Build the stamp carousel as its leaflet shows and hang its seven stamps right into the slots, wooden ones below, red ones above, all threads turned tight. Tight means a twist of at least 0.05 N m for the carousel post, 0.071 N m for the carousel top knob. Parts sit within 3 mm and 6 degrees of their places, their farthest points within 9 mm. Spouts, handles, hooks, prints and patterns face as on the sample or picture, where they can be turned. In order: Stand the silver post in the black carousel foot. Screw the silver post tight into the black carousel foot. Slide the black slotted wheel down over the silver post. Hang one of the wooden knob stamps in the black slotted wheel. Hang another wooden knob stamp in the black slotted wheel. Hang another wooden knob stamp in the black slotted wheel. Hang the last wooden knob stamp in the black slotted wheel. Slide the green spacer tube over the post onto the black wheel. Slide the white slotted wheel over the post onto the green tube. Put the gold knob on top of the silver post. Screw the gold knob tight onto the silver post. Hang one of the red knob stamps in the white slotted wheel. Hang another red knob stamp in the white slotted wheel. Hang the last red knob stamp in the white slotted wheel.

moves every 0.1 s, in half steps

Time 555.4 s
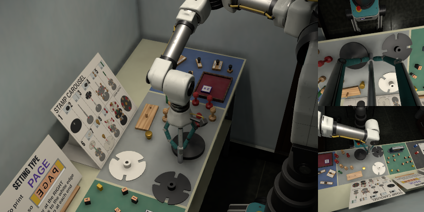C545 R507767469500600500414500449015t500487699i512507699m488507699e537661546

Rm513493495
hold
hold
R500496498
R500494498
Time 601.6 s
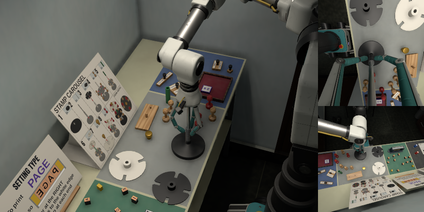C545 R515762486500600500436500577024t500482699i516509699m484510700e552659560

R500498498500346500500
R501498498500346500500
R501498498500346500500e500486500
R501498498500348500500
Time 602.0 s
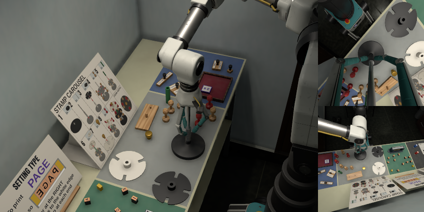C545 R515762486500600500400500505024t500482699i516509699m484510700e552657559

R501498498500364500500
R501498498500386500500
R501498498500424500500
hold
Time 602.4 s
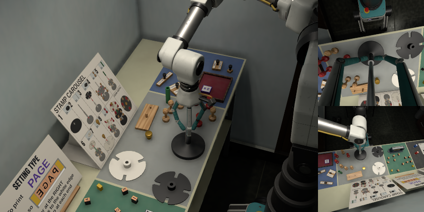C545 R515762486500600500414500449024t500482699i516509699m484510700e551656559

hold
R500498498
hold
hold
Rt500503500i499499501m503498500
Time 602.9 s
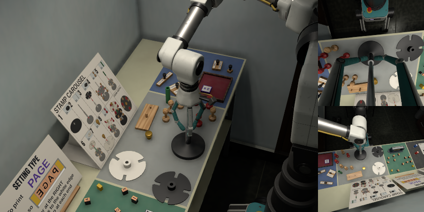C545 R515762486500600500416500445024t500482699i516509699m484510700e551655559

R501498498500506500500t500505500i497498501m505497500
R501498498500528500500t500505500i496498500
R501498498500556500500t500502500i497499499m503498499e505504503
R501498498500592500500t500503498i496498498m506496497
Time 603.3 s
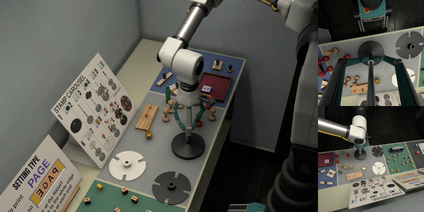C545 R515762486500600500410500456017t500485700i513507700m488509700e552656559

R501498498500622500500m505495497
R501498498500640500500t500505499i495498499m506494498e508510506
R501498498502648500500i495499499m505493498
R501498498502652500500m504492498
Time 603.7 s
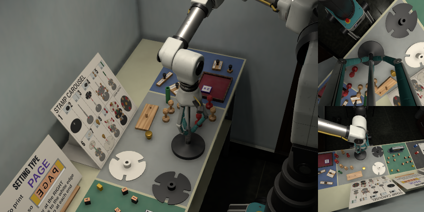C545 R515762486500600500403500523015t500486699i513506699m489509700e552657560

R501498498500654500500i494500499
R501498498500656500500e510514506
R501498498500654500500
R500498498500654500500
